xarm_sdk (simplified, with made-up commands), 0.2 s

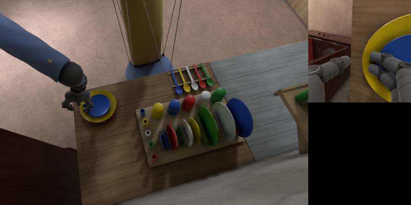R 532 -578 64, -2 -34 -94, 6 94 -34, 38, tips 0 -31 177, 15 30 178, -15 29 178. Base. Camera 983 -315 927, -37 14 -92, 33 94 1
arm.set_servo_cartesian([532.4, -578.3, 63.7, -159.9, 0.3, 176.3])
arm.set_gripper_position(212)
arm.move_thumb(0.0, -31.1, 176.9)
arm.move_index(15.2, 29.6, 177.7)
arm.move_middle(-15.2, 29.1, 178.1)
base.move(0.0, 0.0, 0.0)

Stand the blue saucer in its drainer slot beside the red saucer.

arm.set_servo_cartesian([533.2, -566.4, 58.4, -160.1, 0.5, 176.3])
arm.set_gripper_position(213)
arm.move_thumb(0.0, -31.5, 176.1)
arm.move_index(15.2, 29.9, 177.8)
arm.move_middle(-15.2, 29.5, 178.2)
